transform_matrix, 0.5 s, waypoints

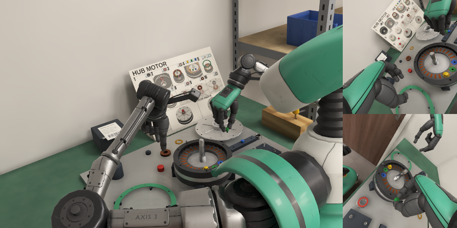R 484 -111 155, 0 -1 -100, 1 100 -1, 1, tips 15 36 124, 16 59 126, 7 44 66, -10 42 59, -22 41 53. L 469 147 215, -1 1 -100, -91 41 2, 36, tips 15 -21 124, 24 -73 125, 6 -72 125, -10 -40 66, -21 -39 60. Base. Camera -269 554 742, 76 -46 -46, -56 -83 -9
right matrix: -1.000 0.011 -0.004 0.484 0.011 1.000 -0.008 -0.111 0.004 -0.008 -1.000 0.155; gripper: 0.001; thumb: 0.015 0.036 0.124; index: 0.016 0.059 0.126; middle: 0.007 0.044 0.066; ring: -0.010 0.042 0.059; little: -0.022 0.041 0.053
left matrix: -0.413 -0.911 -0.013 0.469 -0.911 0.412 0.008 0.147 -0.001 0.015 -1.000 0.215; gripper: 0.036; thumb: 0.015 -0.021 0.124; index: 0.024 -0.073 0.125; middle: 0.006 -0.072 0.125; ring: -0.010 -0.040 0.066; little: -0.021 -0.039 0.060
base: 0.000 0.000 0.000

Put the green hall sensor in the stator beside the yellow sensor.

right matrix: -1.000 0.010 -0.007 0.420 0.010 1.000 -0.004 -0.010 0.007 -0.004 -1.000 0.145; gripper: 0.000; thumb: 0.015 0.041 0.123; index: 0.017 0.054 0.124; middle: 0.007 0.044 0.067; ring: -0.010 0.042 0.060; little: -0.021 0.040 0.054
left matrix: -0.413 -0.911 -0.013 0.469 -0.911 0.412 0.007 0.146 -0.001 0.015 -1.000 0.215; middle: 0.006 -0.072 0.126
